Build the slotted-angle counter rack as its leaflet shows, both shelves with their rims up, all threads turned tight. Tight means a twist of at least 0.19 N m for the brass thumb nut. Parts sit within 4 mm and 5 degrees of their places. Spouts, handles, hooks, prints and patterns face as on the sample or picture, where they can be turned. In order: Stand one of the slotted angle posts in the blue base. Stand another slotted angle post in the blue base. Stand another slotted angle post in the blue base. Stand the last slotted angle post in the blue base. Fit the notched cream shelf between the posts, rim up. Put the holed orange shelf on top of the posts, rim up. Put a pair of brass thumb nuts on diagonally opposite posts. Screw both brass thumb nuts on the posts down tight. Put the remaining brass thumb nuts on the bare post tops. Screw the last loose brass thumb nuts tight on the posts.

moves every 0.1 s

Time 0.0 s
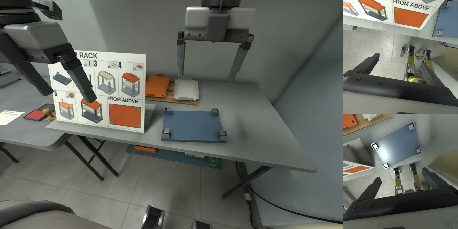C544 R515535318500600500597500476110e573491277 L436539305500600500597500476110e377498266

hold
R500498500 L500498500
R500492500e500492500 L500492500e500492500
R500485500e500484500 L500485500e500485500
R500479500e500480500 L500479500e500480500
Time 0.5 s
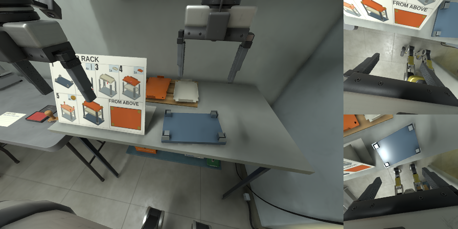C544 R515534318500600500597500476110e573492277 L436538305500600500597500476110e377498266

R500475500e499479500 L500475500e501477499
R500475500e499478500 L500475500e501477499
R500479500e500479500 L500479500e500479500
R500480500e500479500 L500480500e500480500
R500480500e500480500 L500480500e500480500
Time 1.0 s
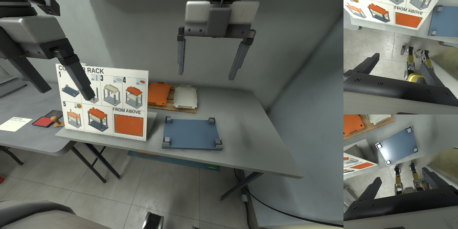C544 R515533318500600500597500476110e573492276 L436537305500600500597500476110e378498266

R500481500e500480500 L500481500e500481500
R500482500e500480500 L500481500e500481500
R500481500e500480500 L500481500e500481500
R500481500e500481500 L500481500e500481500
R500484500e501482501 L500485500e499483501
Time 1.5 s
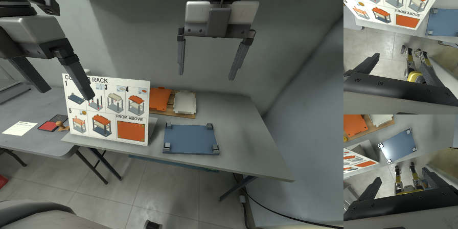C544 R515533318500600500597500476110e573492276 L436537305500600500597500476110e377498266

R500490500e502486501 L500491500e498487501
R500497500
hold
hold
hold
hold
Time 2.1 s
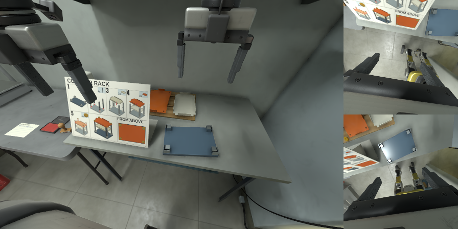C544 R515535318500600500597500476110e573492277 L436539305500600500597500476110e377498266

L497503498497493502460
L495508494492484505460
L495519489485473509460
L495528485480464510460
L490530484481457506460
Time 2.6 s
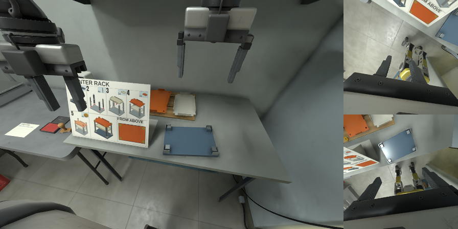C544 R515535318500600500597500476110e573492277 L434547300493597478599510513034e381493269

L485528485486456501482
L487522489492466497500
L494516493496476494500e480540486
L498513496498481493500e487529484
L498512499499484492500e493508477
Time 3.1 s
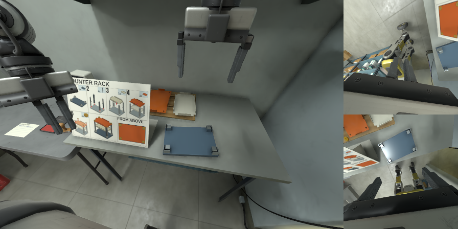C544 R515535318500600500597500476110e573492277 L429558295517592464575511565016e371511262

L496511501500484491500e498492472
L495510503500482488500e499489468
L495510509501478482500
L495511517503473476500
L495510526506469471500
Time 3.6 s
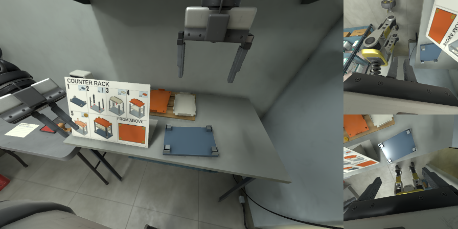C544 R515535318500600500597500476110e573492277 L427564300556581480545492589016e370507245

L495507534508467468500
L494504540510466467500
L494502543511465468500
L493500545511463470500
L491498545509462472500
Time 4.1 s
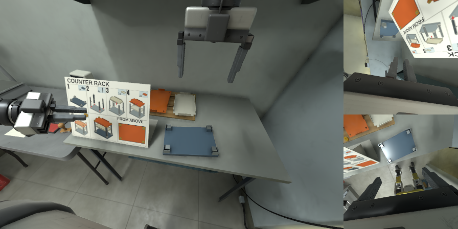C544 R515535318500600500597500476110e573492277 L424565322585532541469469590016e368517234

L490498539506466478500
L491498533502471483500
L491497529500474486500
L491498525498477488500
L491499522495479491500
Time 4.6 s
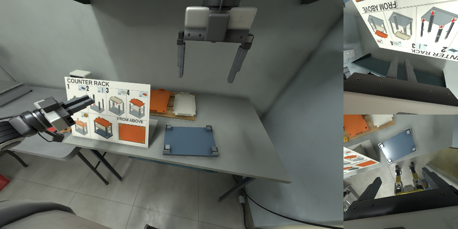C544 R515535318500600500597500476110e573491277 L418564340556506583419484556016e368537230

L492499520493481492500
L494499521489482492500
L495500522483483492500e505532515
L496502522476483492500e495503531
L498504520471483493500
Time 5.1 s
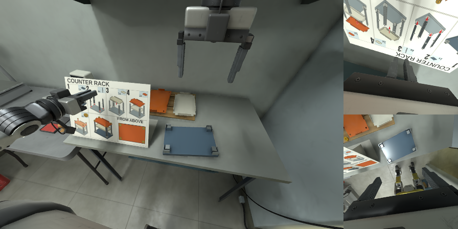C544 R515535318500600500597500476110e573491277 L416565351530520593405506530016e370553235

L504508515465485494500
L510512508458487495500
L512513499455491498500
L510511491456496500500
L507510486455496503500
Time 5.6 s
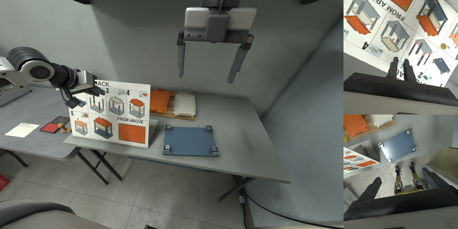C544 R515535318500600500597500476110e573492277 L420570354514583554402521493016e369532267

L505509485454495507500e528457560
L504505487463496509500
L501501491476497507500
L499502494487498504500
L499501498
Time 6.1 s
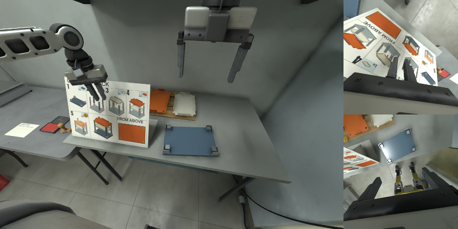C544 R515535318500600500597500476110e573491277 L421573349500600500402501479016e381517288

hold
hold
hold
L500500500 B500500504
B500500511
